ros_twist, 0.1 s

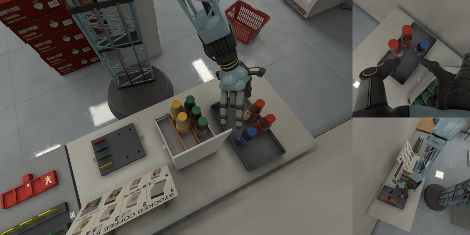R 652 494 261, 41 37 -83, 73 -68 6, 51, tips 0 -38 175, 30 125 157, 0 36 178, -30 125 157. Base. Camera 913 184 902, -38 5 -93, 24 97 -4

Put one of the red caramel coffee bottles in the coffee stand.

twist: {linear: {x: 0.069, y: 0.109, z: -0.010}, angular: {x: 0.07, y: -0.06, z: -1.14}}
gripper: {position: 0.051}
thumb: {thumb_x: 0.000, thumb_y: 0.000, thumb_z: 0.000}
index: {index_x: 0.000, index_y: 0.000, index_z: 0.000}
middle: {middle_x: 0.000, middle_y: 0.000, middle_z: 0.000}
ring: {ring_x: 0.000, ring_y: 0.000, ring_z: 0.000}
cmd_vel: {linear: {x: 0.000, y: 0.000}, angular: {z: 0.00}}
